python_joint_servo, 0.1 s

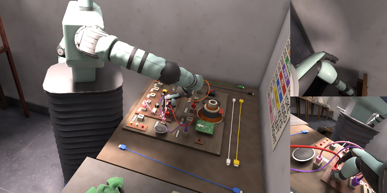R joints 71 42 -94 75 -94 104 44, 375 -210 864, -17 -29 -94, -85 52 0, 9, tips 13 23 105, 13 53 106, 5 37 54. L joints -35 16 -38 54 26 93 100, 53 303 710, 94 1 35, -27 -61 74, 81, tips 13 10 103, 18 -89 104, 3 -90 105. Torso joints 320. Base. Camera 71 -1136 1613, 16 81 -56, 98 -17 4
right.servo_j([1.245, 0.740, -1.645, 1.301, -1.638, 1.814, 0.760])
right.gripper.move(0.009)
right.move_thumb(0.013, 0.023, 0.105)
right.move_index(0.013, 0.053, 0.106)
right.move_middle(0.005, 0.037, 0.054)
left.servo_j([-0.613, 0.271, -0.662, 0.950, 0.449, 1.632, 1.741])
left.gripper.move(0.081)
left.move_thumb(0.013, 0.010, 0.103)
left.move_index(0.018, -0.089, 0.104)
left.move_middle(0.003, -0.090, 0.105)
torso.move(0.320)
base.move(0.000, 0.000, 0.000)

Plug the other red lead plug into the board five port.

right.servo_j([1.206, 0.811, -1.578, 1.381, -1.614, 1.717, 0.748])
right.gripper.move(0.000)
right.move_thumb(0.013, 0.032, 0.103)
right.move_index(0.015, 0.043, 0.103)
right.move_middle(0.005, 0.038, 0.054)
left.move_middle(0.003, -0.089, 0.105)
